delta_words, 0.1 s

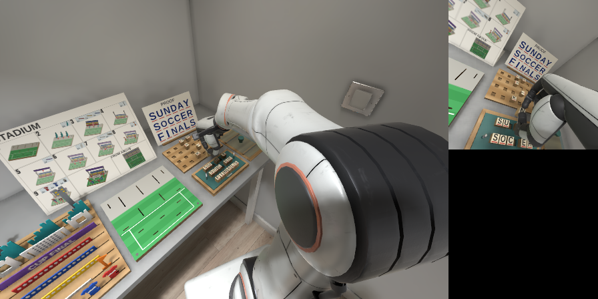R -63 550 557, 0 100 0, -52 0 85, 3, tips 24 49 155, 26 83 156, 9 64 89, -14 61 79, -31 59 73. Camera 637, 0 70 72, 100 0 0

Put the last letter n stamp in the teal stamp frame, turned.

R right 11 down 8 near 6 tipnear 1 ccw 9 close 3t501507497i501494497m500500500r500500500l501500500
